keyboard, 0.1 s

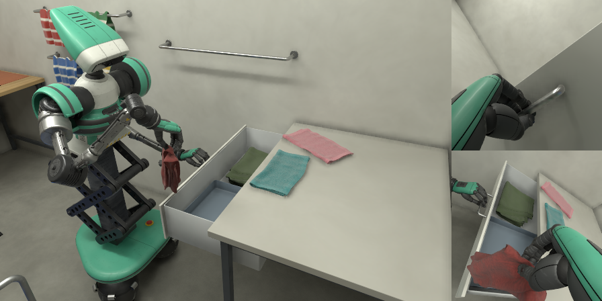R -218 576 1025, -1 100 1, 71 0 70, 1, tips 17 43 123, 19 61 126, 5 57 125, -12 53 122, -27 54 109. L -130 872 1362, 74 54 -40, -48 84 26, 0, tips 14 -44 122, 20 -52 125, 3 -47 122, -13 -50 122, -29 -59 110. Base. Camera 976, -2 50 87, 100 4 0

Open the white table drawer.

R> x1 L> a1 w1
